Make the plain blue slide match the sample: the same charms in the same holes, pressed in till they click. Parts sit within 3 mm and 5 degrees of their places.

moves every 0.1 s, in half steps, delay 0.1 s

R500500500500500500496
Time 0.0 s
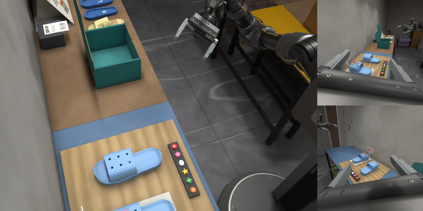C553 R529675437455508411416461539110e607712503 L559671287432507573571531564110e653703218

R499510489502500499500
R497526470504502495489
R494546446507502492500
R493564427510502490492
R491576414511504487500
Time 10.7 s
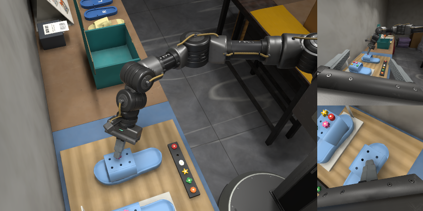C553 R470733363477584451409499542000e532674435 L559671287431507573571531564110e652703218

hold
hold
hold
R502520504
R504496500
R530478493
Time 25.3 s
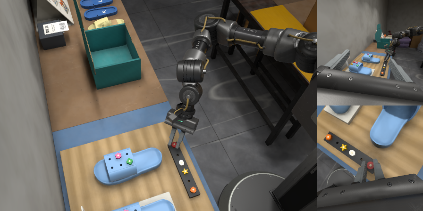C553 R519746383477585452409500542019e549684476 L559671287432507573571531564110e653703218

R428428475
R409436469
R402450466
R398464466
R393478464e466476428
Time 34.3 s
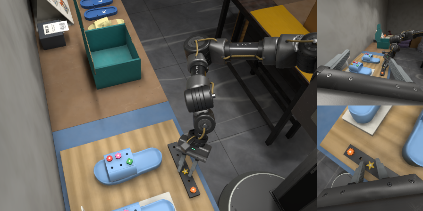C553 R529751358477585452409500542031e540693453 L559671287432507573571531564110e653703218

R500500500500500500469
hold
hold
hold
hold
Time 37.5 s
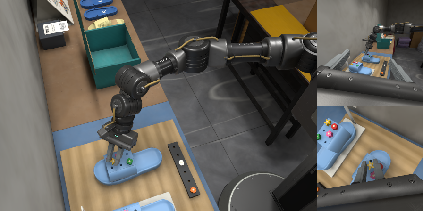C553 R467730356478585452409500542019e531670426 L559671287432507573571531564110e653703218

R495508487
R498508496
R499512503
R501512502
R500514500
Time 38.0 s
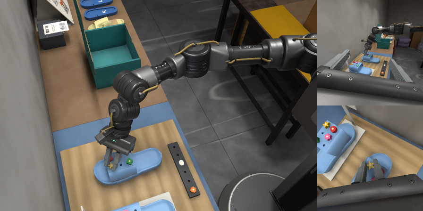C553 R465732353478585452409500542019e531670421 L559671287432507573571531564110e653703218

R499514498
hold
hold
hold
hold
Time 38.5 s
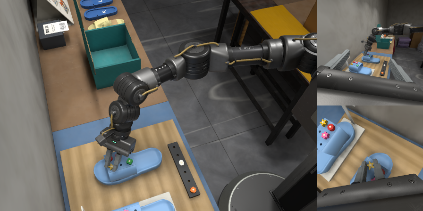C553 R465734353477585452409500542019e531672421 L559671287432507573571531564110e653703218

R500504500500500500510
R500504500500500500506
hold
hold
R500494500
R503484501
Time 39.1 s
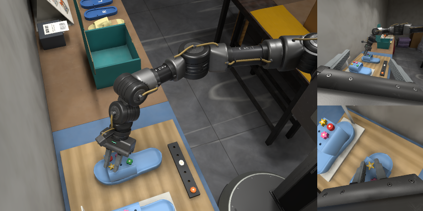C553 R465735353478585452409500542025e531672421 L559671287432507573571531564110e653703218

R500478500
R499484498
hold
hold
hold
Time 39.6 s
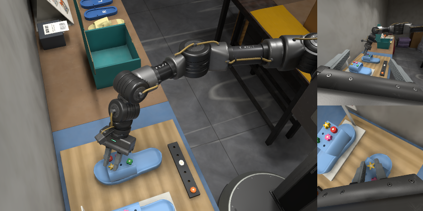C553 R465732353477585452409500542025e531670421 L559671287432507573571531564110e653703218

R500500500500500500475
hold
hold
hold
hold
hold
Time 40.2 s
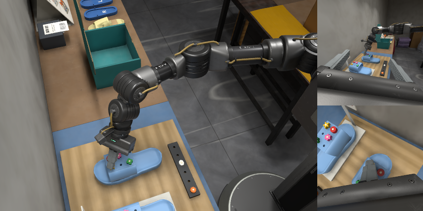C553 R465732353478585452409500542000e531670421 L559671287432507573571531564110e653703218

R500502500
R500504500
R500510500
R501516502
R502522504
R502528504
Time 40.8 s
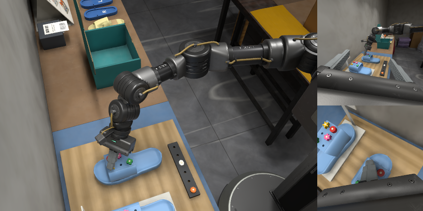C553 R465733353477584451409499542000e531671421 L559671287432507573571531564110e652703218

R502534504
R503542505
R503546505
hold
hold
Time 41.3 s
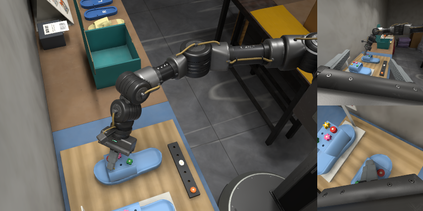C553 R465733353475583450409498542000e531672423 L560671287431507573571531564110e653703218

hold
R502520504
R501494502
R505458509
R509422520503500496536
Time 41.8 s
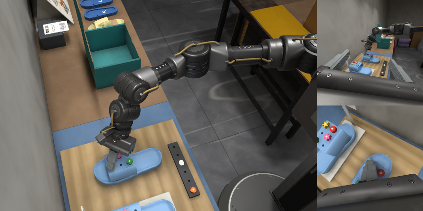C553 R465732353477584451409500542000e531671422 L558671287431507572571530564110e653703218

R522402545500500500500
R534406564500500500540
R535418579500500500540e510462599
R533430578500500500540e516448594
R527448563502500499540
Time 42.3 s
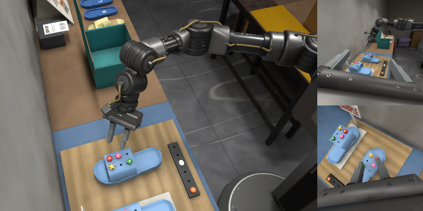C553 R471711366477584451409499542042e532661437 L559671287432507573571531564110e653703218

R523462542501500497531
R512482518
hold
R498502501
hold
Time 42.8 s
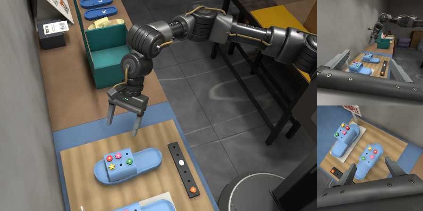C553 R474704373478585452409500542080e534655447 L559671287432507573571531564110e652703218

hold
hold
hold
hold
hold
hold
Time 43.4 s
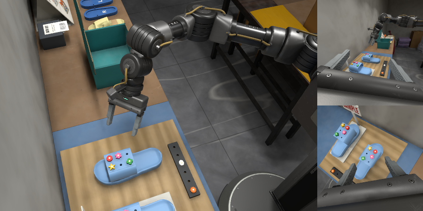C553 R474704373478585452409500542080e534655447 L559671287432507573571531564110e652703218

hold
hold
hold
hold
hold
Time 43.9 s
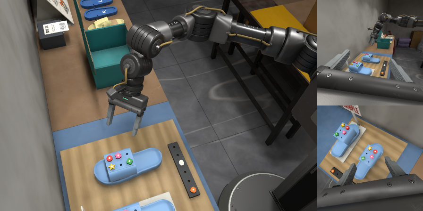C553 R474704373478585452409500542080e534655447 L559671287432507573571531564110e652703218

hold
hold
hold
hold
hold
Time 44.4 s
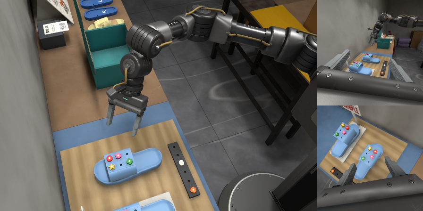C553 R474705373478585452409500542080e534655447 L559671287432507573571531564110e652703218

done
